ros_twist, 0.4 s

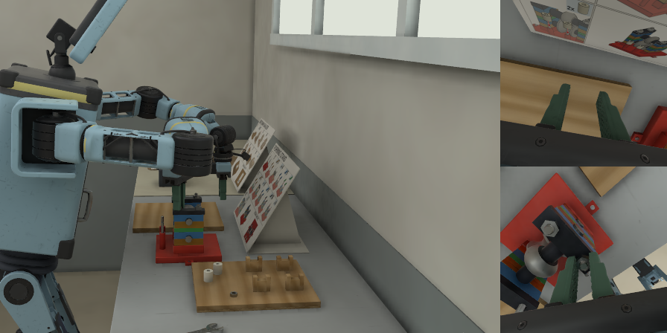R 343 -85 163, 0 -1 -100, -57 -82 0, 16. L 546 227 100, 1 0 -100, -14 -99 0, 35. Base. Camera 70 -1742 648, 27 94 -22, 96 -27 3

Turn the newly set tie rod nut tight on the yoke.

right_twist: {linear: {x: 0.000, y: 0.000, z: 0.000}, angular: {x: 0.00, y: 0.01, z: -1.16}}
right_gripper: {position: 0.028}
left_twist: {linear: {x: 0.000, y: 0.000, z: 0.000}, angular: {x: 0.00, y: 0.00, z: 0.00}}
left_gripper: {position: 0.035}
cmd_vel: {linear: {x: 0.000, y: 0.000}, angular: {z: 0.000}}
